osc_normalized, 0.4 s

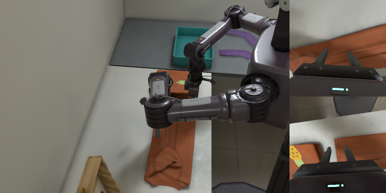R 393 -130 60, 1 1 -100, -30 95 1, 43. L 451 101 51, 0 0 -100, 0 -100 0, 66. Base. Camera -20 1129 1245, 36 -66 -66, -89 -46 -1

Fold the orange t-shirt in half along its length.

[0.070, 0.106, -0.004, -0.005, -0.010, 0.110, 0.22, 0.000, -0.001, 0.000, 0.000, 0.000, 0.000, -0.20, -0.016, 0.066, -0.114]
